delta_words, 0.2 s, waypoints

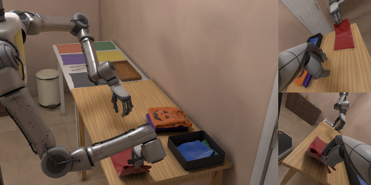R 20 885 1092, -6 98 20, -29 -21 93, 0, tips 18 46 133, 24 59 135, 6 59 134, -11 55 131. L -67 834 1454, 0 100 0, -79 0 62, 35, tips 14 -25 134, 25 -76 135, 6 -76 135, -11 -77 131. Base. Camera 1747, 2 44 90, 100 -4 0

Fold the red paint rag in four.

R left 5 up 12 away 10 tipnear 2 ccw 1 tipright 1t501515494i498490496m500497499r500500500 L away 3 ccw 1 open 1t500500500i500500500m500500500r500500500 B500500500
